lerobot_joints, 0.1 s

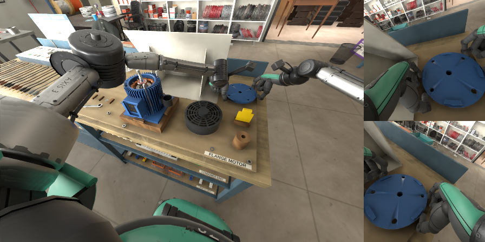R joints 86 27 -82 53 95 -46 6, 702 -108 17, -10 31 -95, 95 33 0, 24, tips 14 20 106, 16 75 108, 7 43 74, -10 40 66, -22 39 60. L joints 103 22 -111 80 57 -53 103, 654 23 16, 11 -30 -95, -94 -34 0, 24, tips 12 -20 106, 16 -75 108, 6 -43 74, -10 -40 66, -21 -39 60. Torso joints 226. Base. Head 21 43. Camera 140 30 410, 58 26 -77, 36 -93 -5
{"right_j1.pos": 86.2, "right_j2.pos": 27.3, "right_j3.pos": -82.1, "right_j4.pos": 53.1, "right_j5.pos": 95.1, "right_j6.pos": -46.5, "right_j7.pos": 6.1, "right_grip.pos": 25, "right_thumb_x.pos": 14.3, "right_thumb_y.pos": 20.2, "right_thumb_z.pos": 105.8, "right_index_x.pos": 16.1, "right_index_y.pos": 75.2, "right_index_z.pos": 107.8, "right_middle_x.pos": 6.6, "right_middle_y.pos": 43.1, "right_middle_z.pos": 73.9, "right_ring_x.pos": -10.1, "right_ring_y.pos": 40.4, "right_ring_z.pos": 65.9, "right_little_x.pos": -21.6, "right_little_y.pos": 39.1, "right_little_z.pos": 59.6, "left_j1.pos": 103.0, "left_j2.pos": 21.9, "left_j3.pos": -110.7, "left_j4.pos": 80.5, "left_j5.pos": 56.7, "left_j6.pos": -53.1, "left_j7.pos": 102.8, "left_grip.pos": 25, "left_thumb_x.pos": 12.2, "left_thumb_y.pos": -19.9, "left_thumb_z.pos": 105.8, "left_index_x.pos": 16.2, "left_index_y.pos": -74.6, "left_index_z.pos": 108.0, "left_middle_x.pos": 6.3, "left_middle_y.pos": -43.3, "left_middle_z.pos": 74.3, "left_ring_x.pos": -9.7, "left_ring_y.pos": -39.9, "left_ring_z.pos": 66.1, "left_little_x.pos": -21.4, "left_little_y.pos": -39.0, "left_little_z.pos": 59.7, "t1.pos": 225.6, "forward.pos": 0.0, "left.pos": 0.0, "turn_left.pos": 0.0, "pan.pos": 21.2, "tilt.pos": 42.9}

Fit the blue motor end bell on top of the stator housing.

{"right_j1.pos": 87.2, "right_j2.pos": 27.9, "right_j3.pos": -82.0, "right_j4.pos": 55.2, "right_j5.pos": 94.6, "right_j6.pos": -47.4, "right_j7.pos": 7.6, "right_grip.pos": 25, "right_thumb_x.pos": 16.6, "right_thumb_y.pos": 19.7, "right_thumb_z.pos": 106.1, "right_index_x.pos": 16.3, "right_index_y.pos": 73.9, "right_index_z.pos": 107.3, "right_middle_x.pos": 6.6, "right_middle_y.pos": 43.6, "right_middle_z.pos": 73.7, "right_ring_x.pos": -10.1, "right_ring_y.pos": 40.4, "right_ring_z.pos": 65.9, "right_little_x.pos": -21.1, "right_little_y.pos": 39.1, "right_little_z.pos": 59.1, "left_j1.pos": 104.0, "left_j2.pos": 21.7, "left_j3.pos": -109.7, "left_j4.pos": 80.7, "left_j5.pos": 57.7, "left_j6.pos": -54.1, "left_j7.pos": 102.0, "left_grip.pos": 25, "left_thumb_x.pos": 19.2, "left_thumb_y.pos": -19.9, "left_thumb_z.pos": 105.8, "left_index_x.pos": 16.2, "left_index_y.pos": -73.6, "left_index_z.pos": 106.9, "left_middle_x.pos": 6.3, "left_middle_y.pos": -42.9, "left_middle_z.pos": 73.5, "left_ring_x.pos": -9.7, "left_ring_y.pos": -39.9, "left_ring_z.pos": 66.2, "left_little_x.pos": -21.2, "left_little_y.pos": -39.0, "left_little_z.pos": 59.7, "t1.pos": 225.7, "forward.pos": 0.0, "left.pos": 0.1, "turn_left.pos": 0.0, "pan.pos": 21.1, "tilt.pos": 42.9}
